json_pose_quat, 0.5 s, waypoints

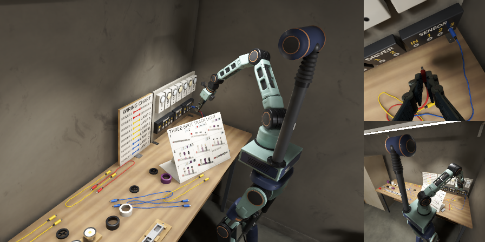R 645 -181 157, 39 4 -92, 5 -100 -2, 11. Base. Camera -421 1309 1036, 55 -68 -48, -74 -67 10
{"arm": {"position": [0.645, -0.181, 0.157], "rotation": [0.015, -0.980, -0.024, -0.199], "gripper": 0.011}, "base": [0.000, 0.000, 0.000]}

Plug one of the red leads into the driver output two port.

{"arm": {"position": [0.686, -0.176, 0.157], "rotation": [0.026, -0.964, -0.094, -0.246], "gripper": 0.000}}
